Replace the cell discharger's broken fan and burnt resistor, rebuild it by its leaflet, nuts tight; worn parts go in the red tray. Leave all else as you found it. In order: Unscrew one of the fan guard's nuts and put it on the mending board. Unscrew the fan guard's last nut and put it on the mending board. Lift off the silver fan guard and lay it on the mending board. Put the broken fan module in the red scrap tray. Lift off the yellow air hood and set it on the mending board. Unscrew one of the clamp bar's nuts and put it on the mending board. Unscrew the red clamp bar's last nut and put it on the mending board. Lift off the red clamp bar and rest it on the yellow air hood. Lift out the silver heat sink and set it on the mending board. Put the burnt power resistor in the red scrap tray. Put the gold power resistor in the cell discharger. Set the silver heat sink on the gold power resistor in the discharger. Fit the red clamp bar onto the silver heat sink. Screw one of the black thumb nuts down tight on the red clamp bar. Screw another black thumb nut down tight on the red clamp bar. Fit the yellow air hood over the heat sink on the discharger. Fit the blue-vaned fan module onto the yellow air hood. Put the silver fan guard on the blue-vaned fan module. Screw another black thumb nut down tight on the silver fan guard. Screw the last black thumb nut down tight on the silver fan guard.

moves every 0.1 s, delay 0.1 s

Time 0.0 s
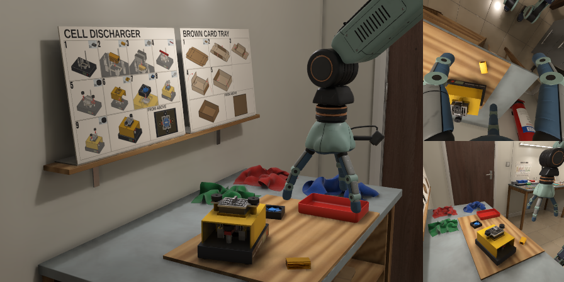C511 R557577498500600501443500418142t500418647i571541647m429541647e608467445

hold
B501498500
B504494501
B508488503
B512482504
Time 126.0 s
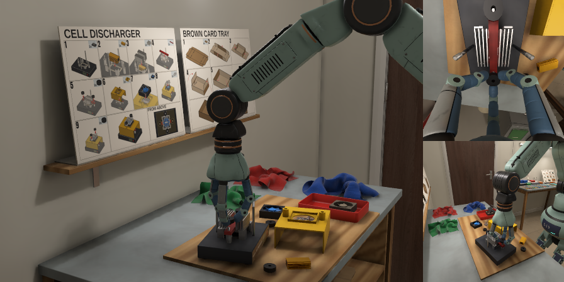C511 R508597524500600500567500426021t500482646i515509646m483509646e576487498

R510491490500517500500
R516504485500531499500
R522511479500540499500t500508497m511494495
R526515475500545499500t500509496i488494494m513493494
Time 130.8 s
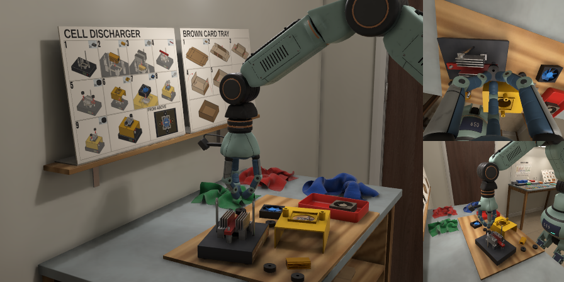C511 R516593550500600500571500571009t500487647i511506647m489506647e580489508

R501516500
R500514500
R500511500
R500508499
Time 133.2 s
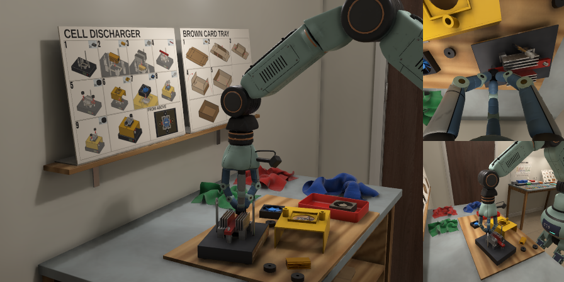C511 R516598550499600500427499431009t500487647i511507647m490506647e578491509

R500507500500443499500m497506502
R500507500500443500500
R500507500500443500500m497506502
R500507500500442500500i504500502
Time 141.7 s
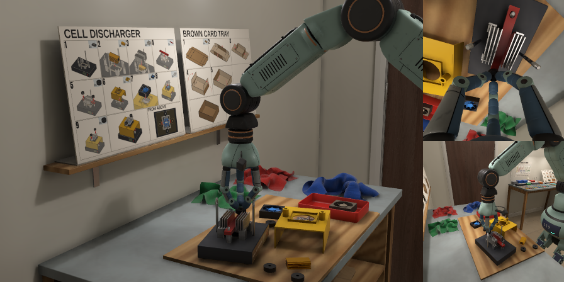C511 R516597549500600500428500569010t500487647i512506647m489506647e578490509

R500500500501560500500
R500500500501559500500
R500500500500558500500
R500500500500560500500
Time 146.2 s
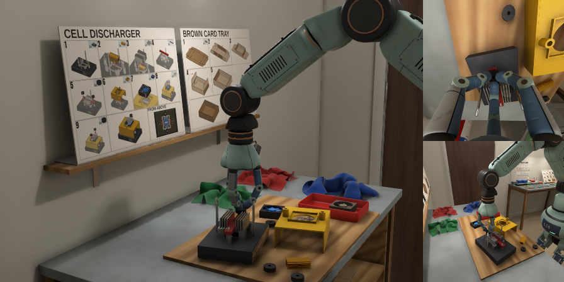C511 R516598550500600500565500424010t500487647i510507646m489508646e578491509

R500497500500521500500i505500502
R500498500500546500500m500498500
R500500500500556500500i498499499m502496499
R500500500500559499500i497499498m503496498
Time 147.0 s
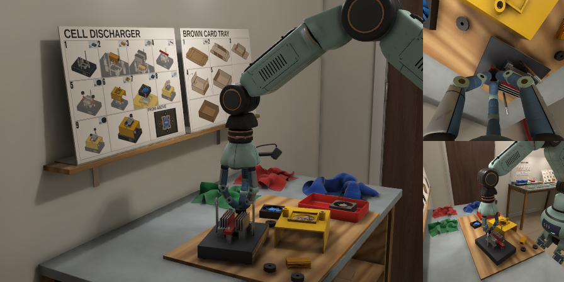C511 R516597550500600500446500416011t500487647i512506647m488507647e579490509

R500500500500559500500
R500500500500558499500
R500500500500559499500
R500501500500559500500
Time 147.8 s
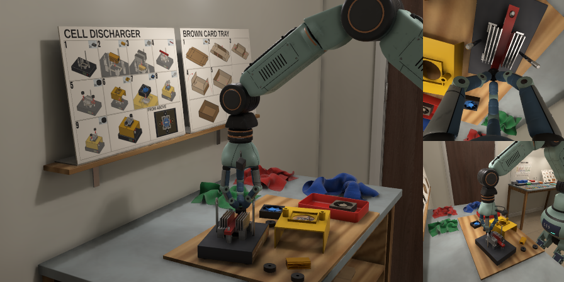C511 R516597550500600500428500570010t500487647i511507647m488507647e579490509

R500500500500559499500
R500500500500560499500
R500500500501558500500
R500500500501558500500
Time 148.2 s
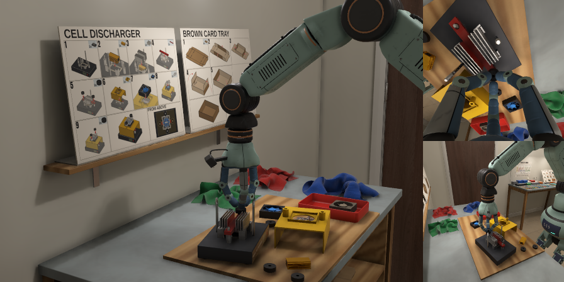C511 R516597550500600500509500600010t500487647i511507647m488507647e579490509

R500500500500559500500
R500500500500559500500
R500500500500558499500
R500500500500559499500
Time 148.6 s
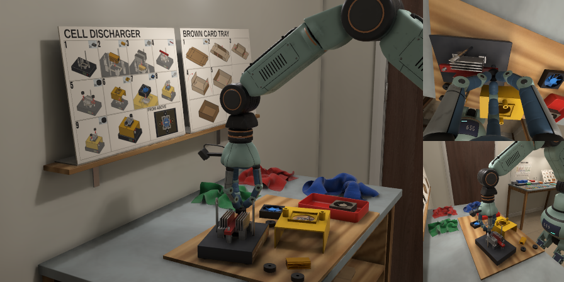C511 R516597550500600500582500557010t500487647i511507647m488507647e579490509

R500501500500560500500
R500501500501555500500
R500505500501535499500
R500509500
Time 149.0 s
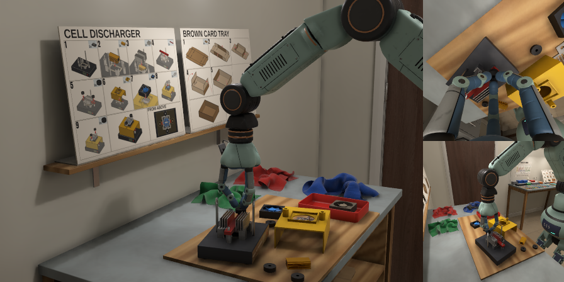C511 R516597550500600500599500486010t500487647i511507647m488507647e579490509

R500507500500502500500
hold
hold
R499507500499475500500
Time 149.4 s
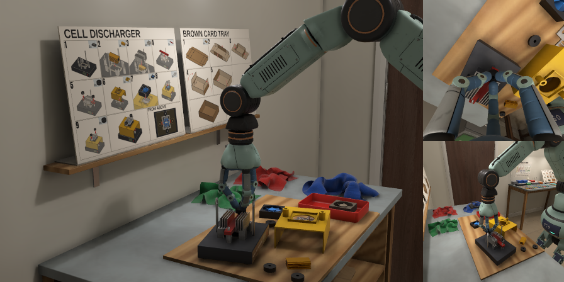C511 R516598550500600500597500474010t500487647i511506646m489506646e578491509

R499507500499450500500
R500507500500442500500
R500507499500440501500
R500507499499440501500
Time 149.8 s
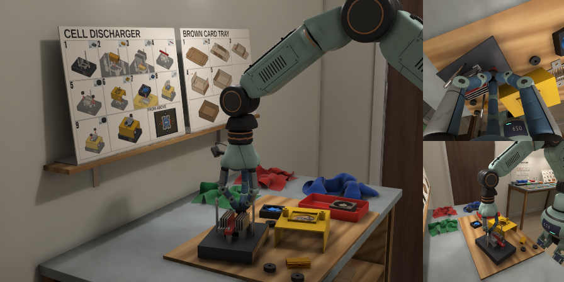C511 R516598550500600500595500530009t500487647i511506646m488505646e578491509

R500507500499439500500m501502501
R500507500499440500500
R500507499499439500500i501501502m501503502
R500507499499440500500i502501502
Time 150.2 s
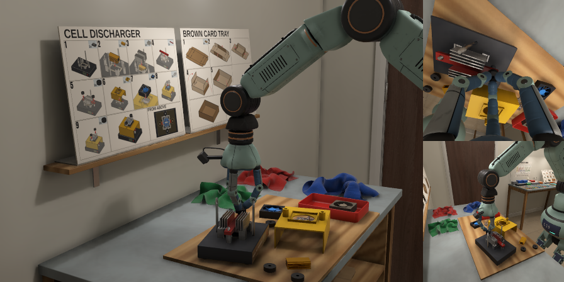C511 R516598550500600500527500596009t500487647i511506646m489505646e578490509

R500507499499439500500m501504502
R500507500499439500500
R500508500499439500500m500505502
R500508499500440499500
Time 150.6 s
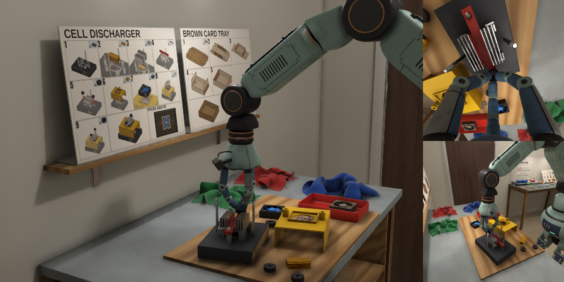C511 R516598550499600500443499582009t500487647i511506646m490504646e578490509

R500508499500440499500
R500508499499440499500m499506502
R500508500499440499500
R500508500499439500500m499507502
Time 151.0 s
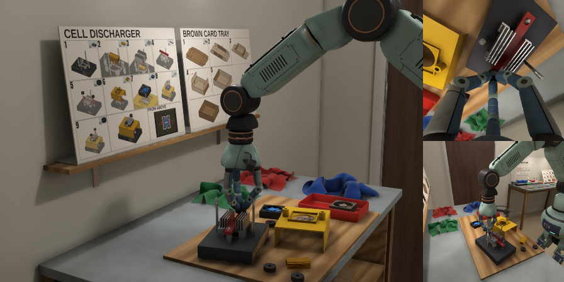C511 R516598550499600500400499508009t500487647i511506647m490505646e578490509

R501508500499440500500
R501508500500439499500m498507502
R500508500500439499500
R500508499500440500500m498507502
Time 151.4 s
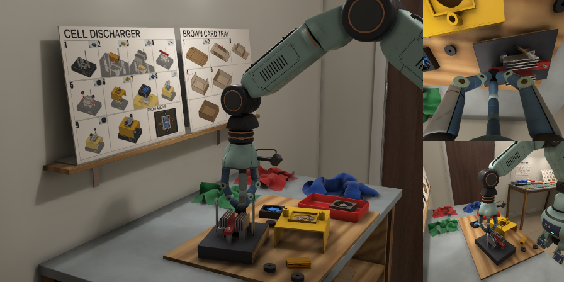C511 R516598550499600500423499436009t500487647i511507647m490506647e578490509

R500508500500440500500m497507502
R500508500500440500500
R500508500500440500500
R500507500500440500500i502499502
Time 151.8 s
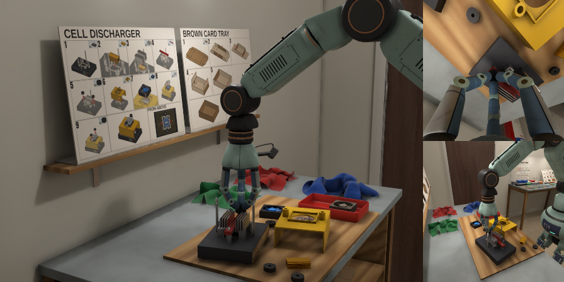C511 R516598550500600500512500401010t500487647i511507646m489507646e578491509

R500507500500444500500
R500502500500463500500
R500498500500490500500
R500498500500521500500
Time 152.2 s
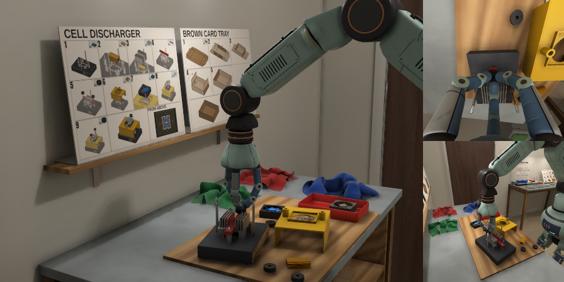C511 R516598550500600500568500426010t500487647i510507647m489509647e578490509

R500498500500546500500i502500500m499499500
R500499500500557500500i499500499m501495499
R500500500500559499500
R500501500500560499500i499500499m502496499
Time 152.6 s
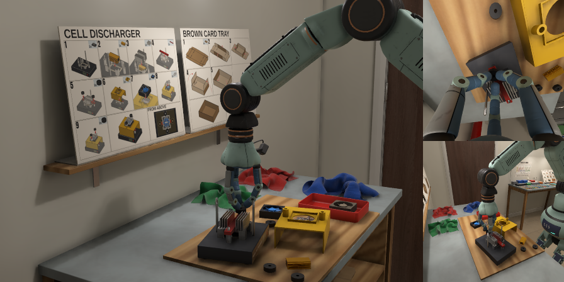C511 R516597550500600500508500400012t500487647i512506648m487509648e579490509

R500500500500559499500
R500500500500558499500
R500500500501559500500
R500500500501559500500
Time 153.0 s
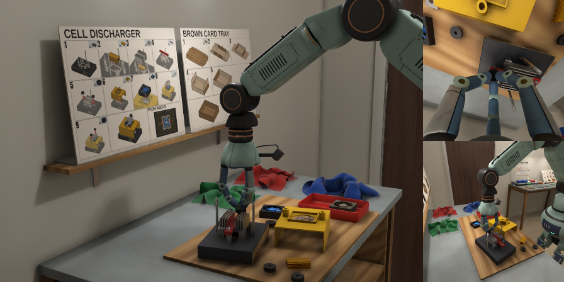C511 R516597550500600500428500430010t500487647i511506647m489507647e579490509

R500500500500559500500
R500501500500560499500
R500500500500559499500
R500500500500560500500
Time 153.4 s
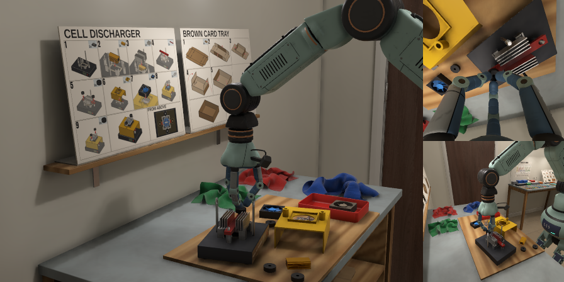C511 R516597550500600500401500511010t500487647i511506647m489507647e579490509

R500500500500558500500
R500500500500558500500
R500500500500560500500
R500500500500559500500
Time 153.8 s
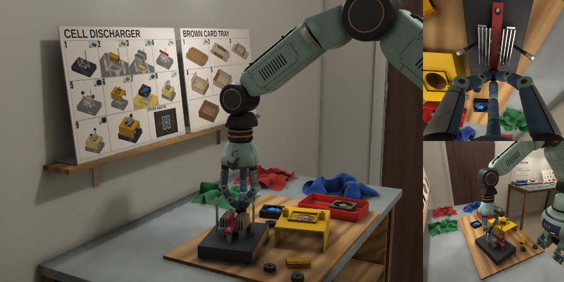C511 R516597550500600500445500583010t500487647i511506647m489507647e579490509

R500500500500559499500
R500500500500559499500
R500500500501559500500
R500500500501559500500
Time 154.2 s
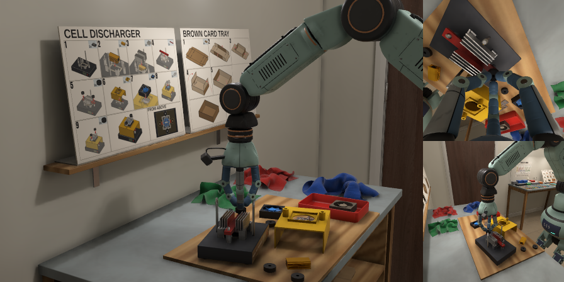C511 R516597550500600500530500595010t500487647i511506647m489507647e579490509

R500500500500559500500
R500501500500559499500
R500500500500558499500
R500500500500558500500
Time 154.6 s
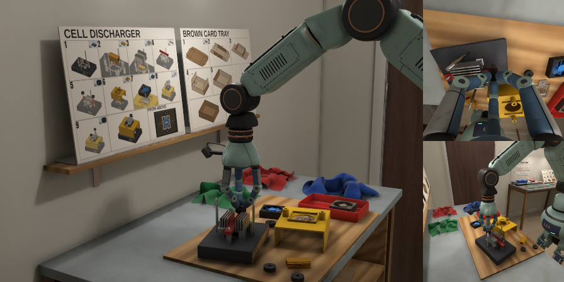C511 R516597550500600500588500547010t500487647i511506647m489507647e579490509

R500501500501554500500
R500505500501534499500
R500509499500514500500
R500508500
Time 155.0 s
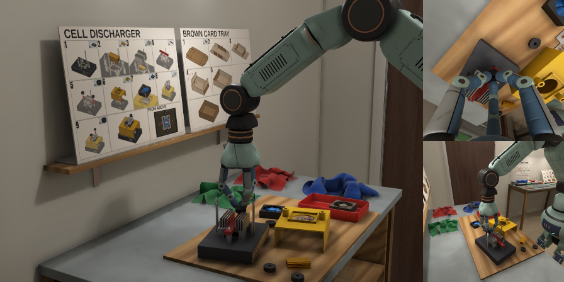C511 R516598550500600500597500475010t500487647i512506647m489507647e578490509

Rm499500500
hold
Ri499502501
R499507500500495500500
R499507499500475500500m500500501
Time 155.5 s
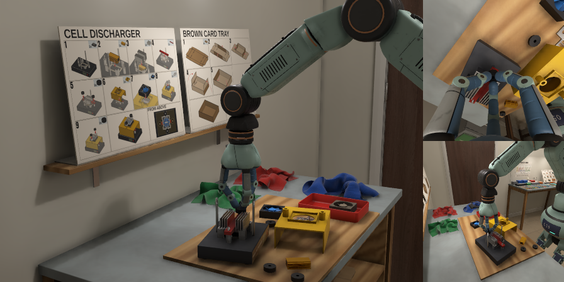C511 R516598550500600500597500474010t500487647i511506646m489506646e578490509

R499507499500453500500
R500507500499443500500
R500507500499440500500i501500502m500502502
R500507500499439500500
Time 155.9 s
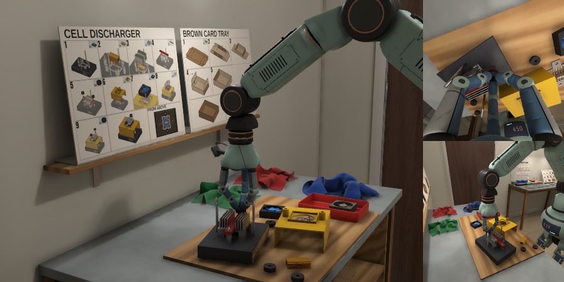C511 R516598550500600500592500540009t500487647i510507646m489505646e578491509

R500507499499439500500i502501502
R500507499499439500500i502501502m499503502
R500507499499440500500m499504502
R500507500499439500500i502501502
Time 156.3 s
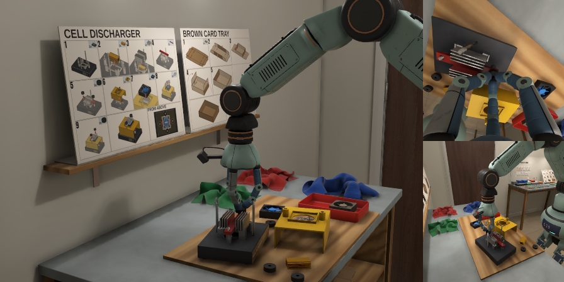C511 R516598550500600500538500593008t500487647i510507646m489504646e578490509

R500508500499440500500i503501502m499505502
R500508500499441500500
R500508500499440500500m499506502
R500508500499439500500
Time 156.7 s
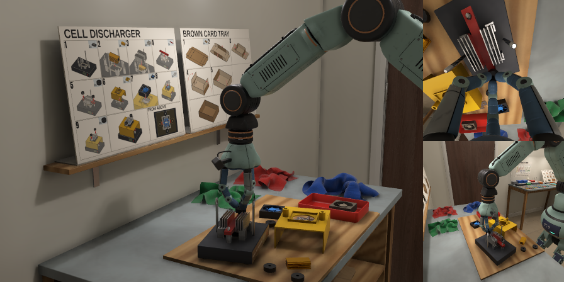C511 R516598550500600500453499588008t500487647i510506646m489504646e578490509

R501508500500440500500i503501502m498507502
R501508500500439499500
R500508500500440499500i503501502m498507502
R500508500499439499500m497507502
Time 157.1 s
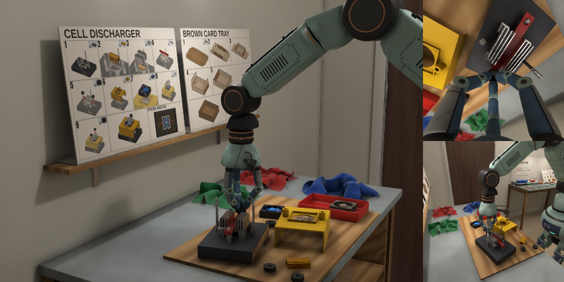C511 R516598550499600500402499520008t500487647i511506646m490506646e579490509

R501507500500439499500i504501502
R501507500500438500500
R500508500500440500500i504501502m496506502
R500507501500441499500m496505502
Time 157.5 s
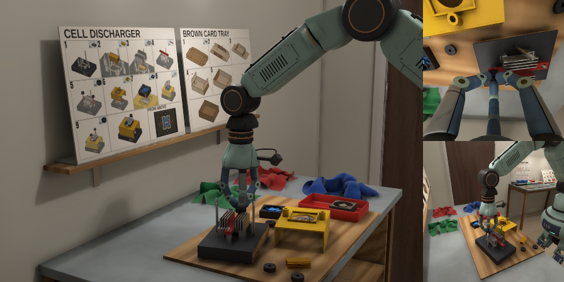C511 R516598549499600500424499435009t500487647i511507646m490507646e579490509

R500507500500440499500
R500507500500440500500m496504503
R500507500500439500500
R500507500500439500500i505500503
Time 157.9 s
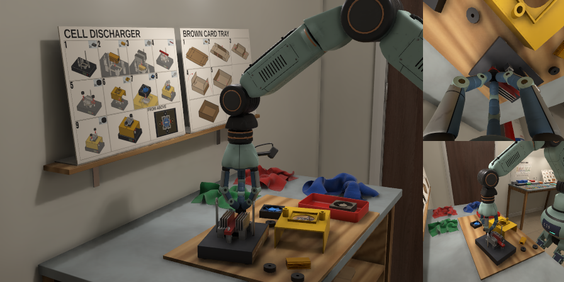C511 R516598550500600500511500401010t500487647i510507646m490508646e578491509

R500507500500444500500i505499503
R500507500500465500500m495504503
R500508500500487500500i506499503
Ri506499502
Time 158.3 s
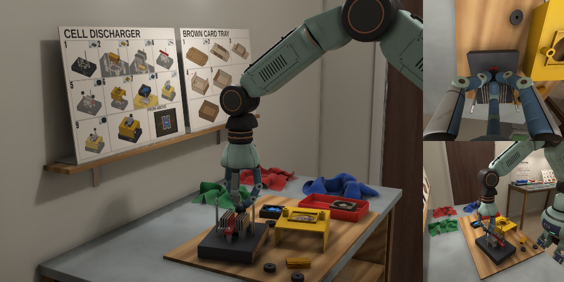C511 R516597550500600500568500427009t500487647i510507646m489507646e578490509

Ri507499502m495504503
R500507500499499500500
R500501500m495503503
R500495501500502500500t500494500i512502503m489507503
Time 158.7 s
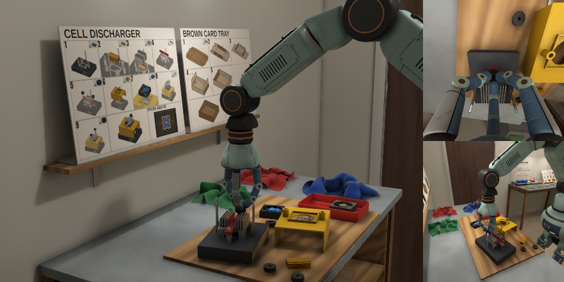C511 R516598549500600500569500427009t500487647i510507646m490507646e578490509

R500494500500519500500t500488500i517507502m483510502
R500496500500537500500i508506499m490505499
R500499500500545499500t500494500i501504498m497500498
R500500500500548499500m502498498
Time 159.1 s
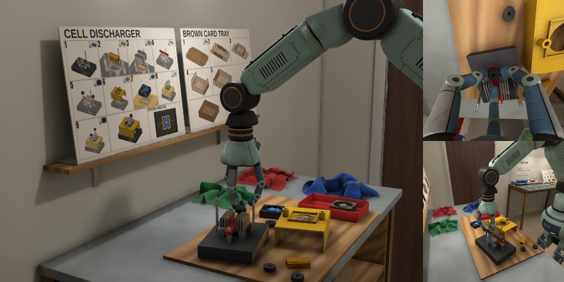C511 R516596550500600500539500408037t500476647i524511648m476515648e579490508

R500501500501549500500m503498499
R500502500501545500500
R500505500500527500500i499500500
R500508500
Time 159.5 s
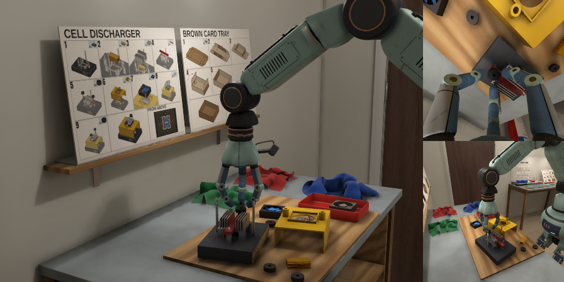C511 R516596550500600500473500404034t500476647i522512647m479513647e579490508

R500509500
R500509500500500500500t500506500i495497500m504497500
R500506500
R500503500t500506500i495497500m505497500
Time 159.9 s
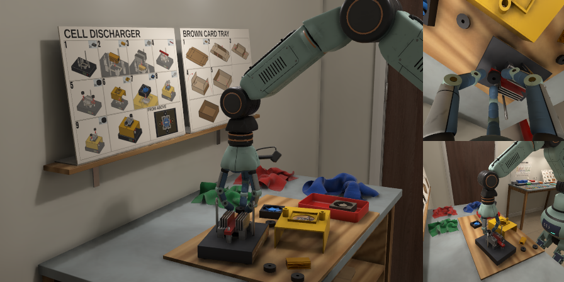C511 R516600550500600500470500405028t500479647i520511647m480511647e578491509

R500502500t500503499i497498499m503498499
Rt500507497i491495496m508496496
Rt500510495i487492493m513493493
R500500500t500511495i485491492m514492493
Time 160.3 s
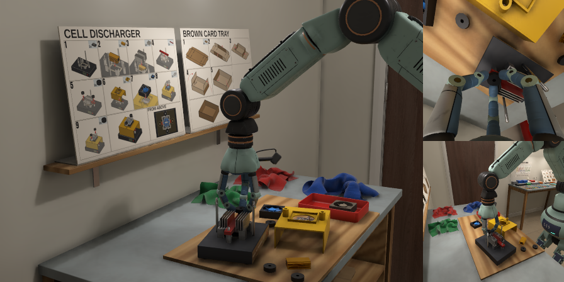C511 R516600550500600500470500405021t500482646i517510646m484509646e578491509

R500498499t500511495i485491492m514493493
R500497500
R500498500
hold
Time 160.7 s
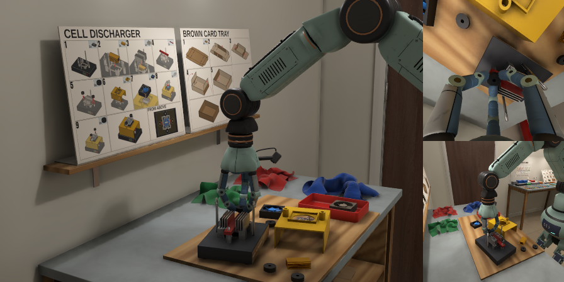C511 R516600550500600500470500405020t500482646i516509646m484508646e578491509

hold
R500494500
R501487500
R503481500500501500500
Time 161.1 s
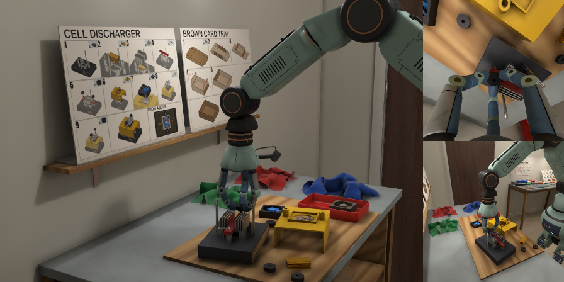C511 R516597550500600500470500405020t500482646i516509646m484508646e579490508

R508479502500503500500
R520485504500510499500
R531494507500516499500
R542499509500521500500
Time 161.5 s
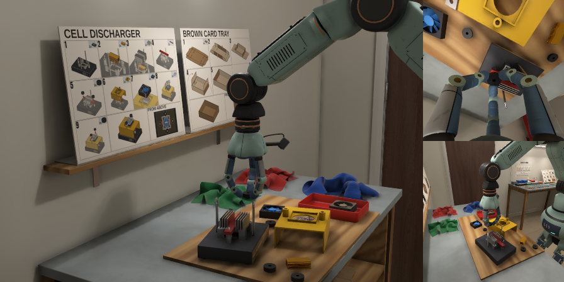C511 R522591551500600500460500408020t500483646i516509646m484508646e583486507

R550500510500524500500
R553500511500526500500t500512494i484490491
R553500511499526499500
R553500511499526499500
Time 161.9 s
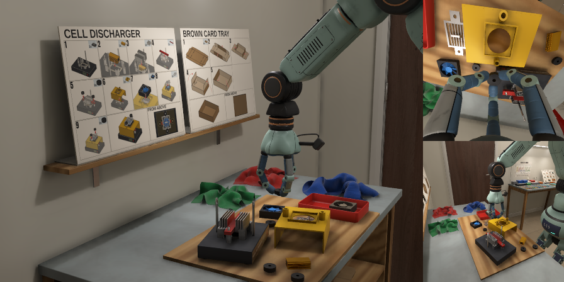C511 R546591556499600500427499432020t500483646i517509646m484508646e596476507

R552501511500526499500
R551505510500527499500
R549512510500527499500
R545523509500527499500
